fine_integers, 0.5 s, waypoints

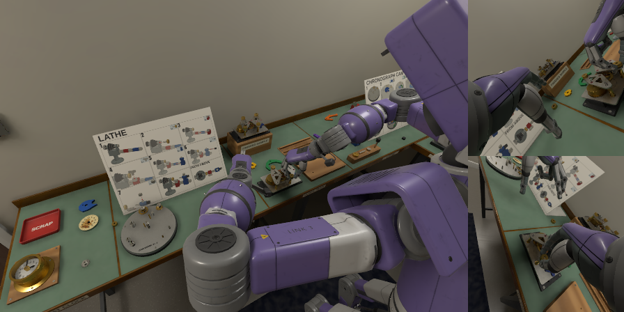R 433 62 75, -1 0 -100, 76 65 -1, 9, tips 15 36 124, 24 60 124, 7 60 125, -10 42 56. L 493 247 120, 41 -19 -89, -75 48 -45, 96, tips 15 12 123, 24 -105 124, 6 -106 125, -10 -40 66. Base. Camera 0 539 713, 66 -34 -67, -45 -89 0
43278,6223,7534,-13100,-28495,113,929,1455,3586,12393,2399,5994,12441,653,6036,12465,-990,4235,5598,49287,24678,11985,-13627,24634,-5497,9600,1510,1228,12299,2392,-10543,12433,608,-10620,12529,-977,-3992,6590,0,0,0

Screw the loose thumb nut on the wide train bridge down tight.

43411,6365,7644,-23777,-20563,35,0,1740,5148,11806,2291,5457,12332,569,5284,12117,-990,4335,5598,49313,24710,11972,-13629,24633,-5499,9600,1501,1196,12309,2354,-10556,12428,546,-10622,12529,-979,-3992,6581,2,0,0
